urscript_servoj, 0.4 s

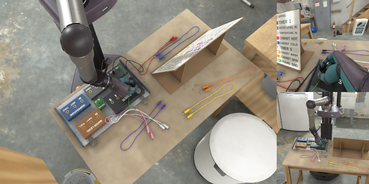R joints 22 79 -6 112 -63 -65 49, 412 18 56, -1 69 -73, 100 2 0, 10, tips 15 28 124, 15 63 125, 7 43 74, -10 40 66, -22 39 59. Torso joints 867. Base. Camera 845 -233 1149, -33 21 -92, 63 77 -5
servoj([0.3919, 1.3777, -0.1091, 1.9616, -1.1055, -1.1333, 0.8493])
rq_move(229)
set_thumb([0.015, 0.028, 0.124])
set_index([0.015, 0.063, 0.125])
set_middle([0.007, 0.043, 0.074])
set_ring([-0.010, 0.040, 0.066])
set_little([-0.022, 0.039, 0.059])
set_torso([0.867])
set_base([0.000, 0.000, 0.0000])

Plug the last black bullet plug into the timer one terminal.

servoj([0.4014, 1.3327, -0.1250, 1.9867, -1.1345, -1.1345, 0.8727])
rq_move(222)
set_thumb([0.015, 0.029, 0.124])
set_index([0.014, 0.069, 0.126])
set_middle([0.006, 0.043, 0.075])
set_little([-0.021, 0.039, 0.059])
set_base([0.000, 0.000, -0.0001])
